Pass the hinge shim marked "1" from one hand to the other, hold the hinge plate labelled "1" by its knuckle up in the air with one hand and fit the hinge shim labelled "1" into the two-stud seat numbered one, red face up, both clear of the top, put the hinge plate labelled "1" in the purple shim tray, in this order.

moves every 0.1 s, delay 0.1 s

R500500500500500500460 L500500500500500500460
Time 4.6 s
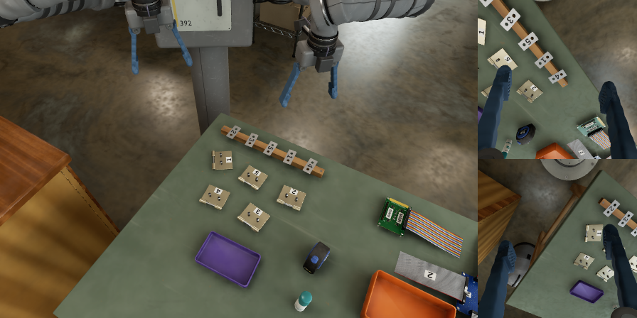C554 R450633421500600500597500522124e369586415 L547648405500600500597500523124e613603452

R501501495501501498460 L500502499500499500460
R501502487502503496460 L500506498499497499460
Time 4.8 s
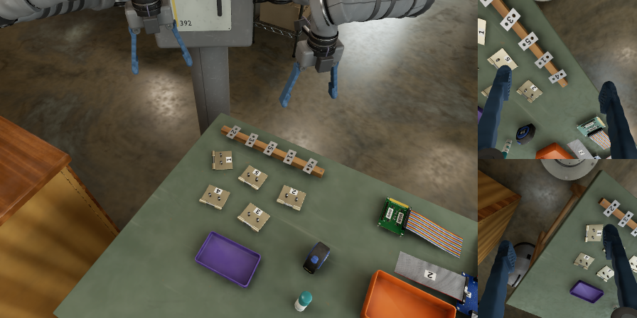C554 R451633420501600500598499522124e369587415 L547649405500600500597500523124e613603452

R503504473505505492500 L499512496499493498500
R504507459507508487460 L499518495498490497460
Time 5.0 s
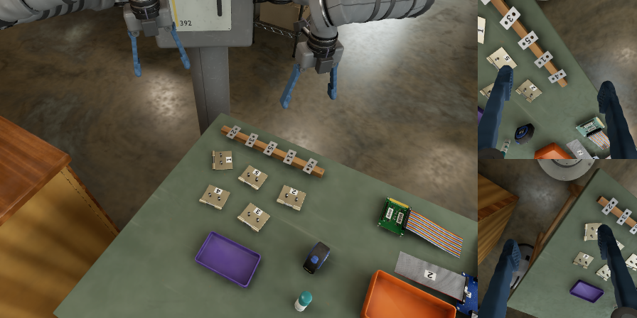C554 R451634415506600504598493518075e367589415 L547651405501600500596499528085e613603451

R505509449508510484480 L499522493497487497469
R505510444509512482500 L499524492497486496500
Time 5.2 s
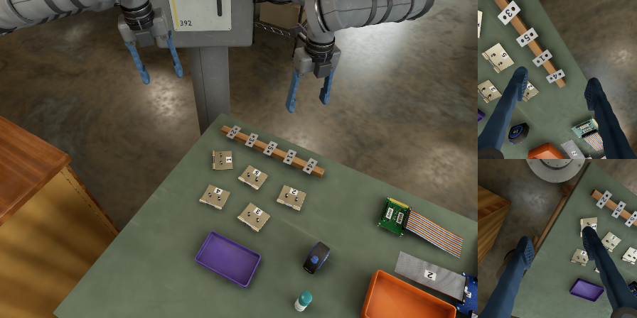C554 R452635408514599508598485513065e364594415 L547654404503600498594498533067e613605450

R506509442510512482500 L499525493497485496500
R506509441511512482500 L499526492497485496500
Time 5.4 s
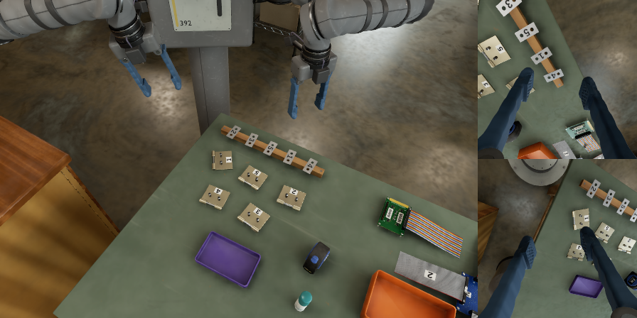C554 R453637399525596513596474505065e362600416 L547658402506600497591496542067e612606449

R506509441511511483500 L498526492496486497500
R507509441511511483500 L498525492496486497500
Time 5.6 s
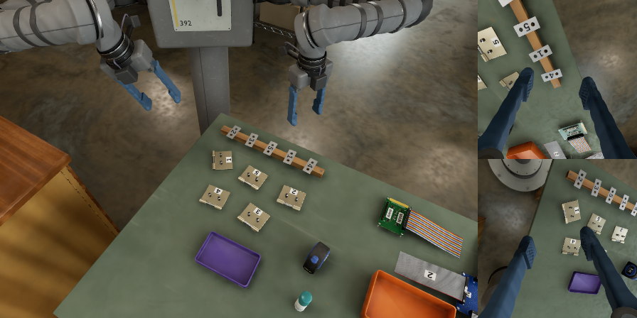C554 R454638388536592518593464496065e362605415 L546663401508600496587495550067e611608447

R507509441512511483500 L499525493496486497500
R506509441513511483500 L499525492496486497500
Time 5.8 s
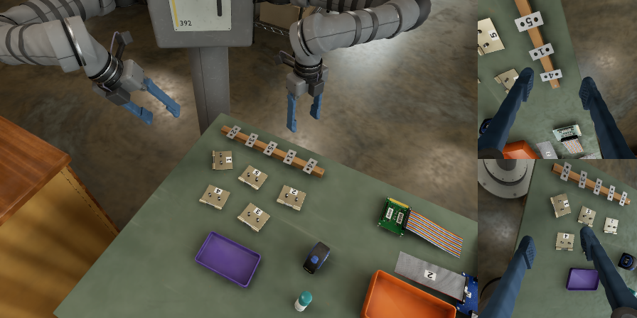C554 R455640378546586522589456488065e364609413 L546667400510599495582494557067e610610446

R506509441514510484500 L499525492496486497500
R506509441514510484500 L499525492496485497500
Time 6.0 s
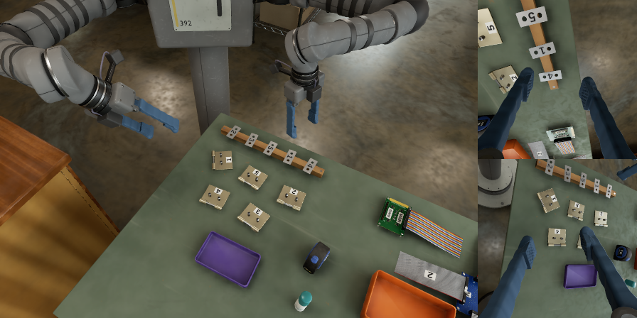C554 R456641368555579526583449478065e367613411 L546672398513599493577494564067e609612444

R507508447514509484500 L499525492495485497500
R506506456515509484500 L499525492495486497500
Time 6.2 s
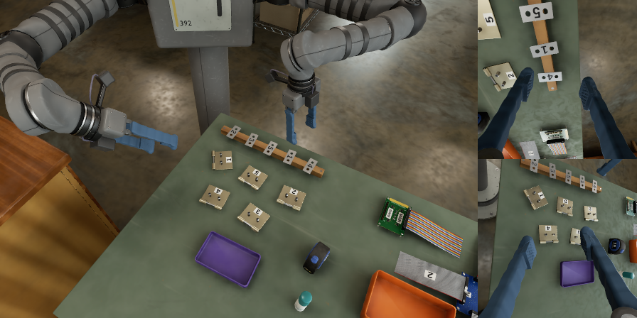C554 R457643358564571530577444469065e373615408 L546676397516598492570494571067e608614442

R505503471516509484500 L498525493495486497500
R504500485516508485500 L499525492494486498500
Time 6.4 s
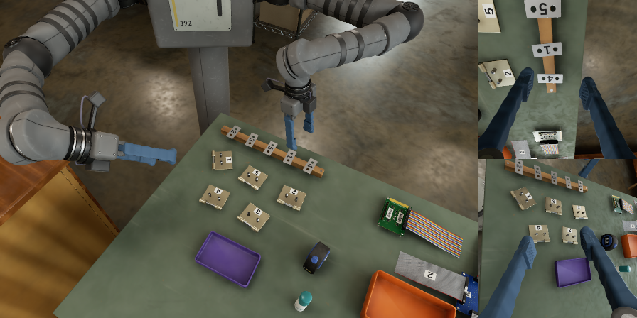C554 R458644352572561533569441459065e379618406 L546680396518598491564495577067e607616441

R503498494516507485500 L498525492494486498500
R502497499517506485500 L499525493494486498500
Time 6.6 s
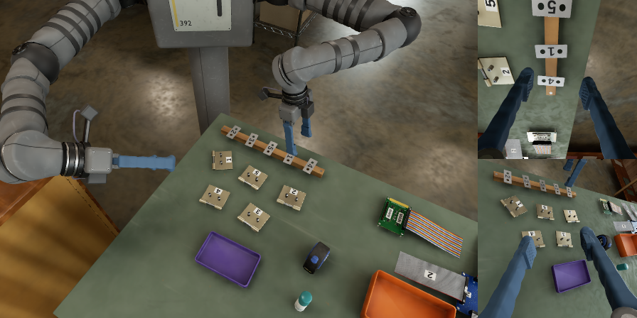C554 R459643351580549536560439449065e380621406 L545686394521597489555498584067e606619439

R501498500515505487500 L499522494495488498500
R500498500512504490500 L499517495496491498500
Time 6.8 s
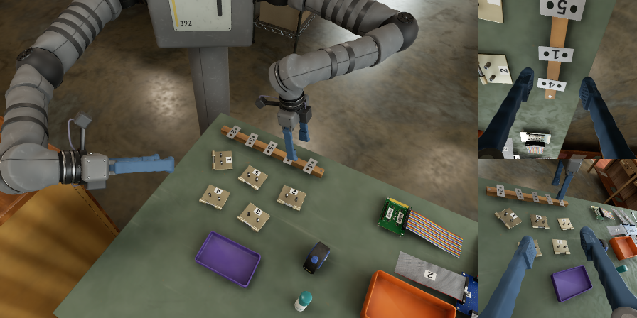C554 R459643351583541537555440443065e380624406 L545689393523597488550499587067e605621438

R500499500508503494500 L500511497498494499500
R501499500504501497500 L500506498499497499500
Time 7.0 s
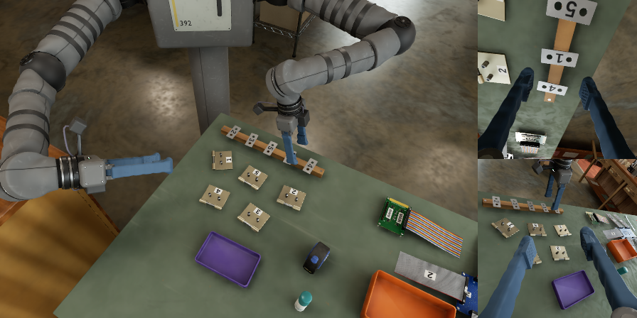C554 R459643351586534538551441438065e381627406 L545692392524596488545500589067e604623437

L500502499
hold
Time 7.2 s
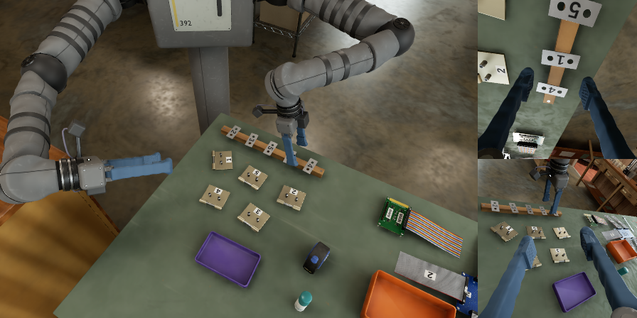C554 R459643351586534538551441437065e381627406 L545692392525596488545500589067e603623437

hold
R500500500502501498500 L500505500
R500500500504501496500 L500510500
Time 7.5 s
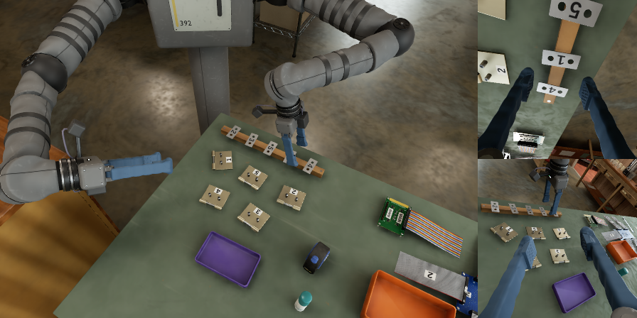C554 R459642351586534538551441437065e381627406 L545692392525596488545500589067e603623437

R500500500508501494500 L500516500
R500498500510502492500 L500518500
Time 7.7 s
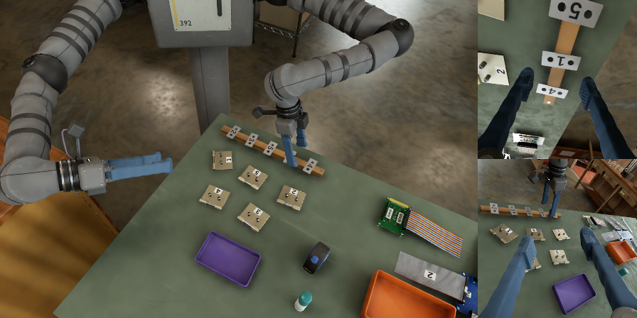C554 R459642351587530538549441435065e381628406 L545694392525596488545500589067e603624437

R501498500512502490500 L500518500
R500498500513502490500 L500516500
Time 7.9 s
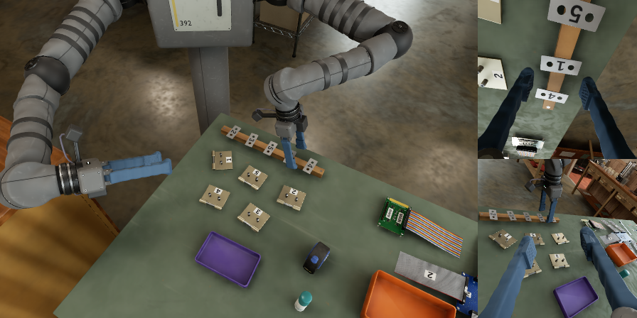C554 R459642351589524539545443431065e382631406 L545697392525596488545500589067e603626437

R501498501514501489500 L500513500
R500498500513501490500 L500510500500500501477e500500500
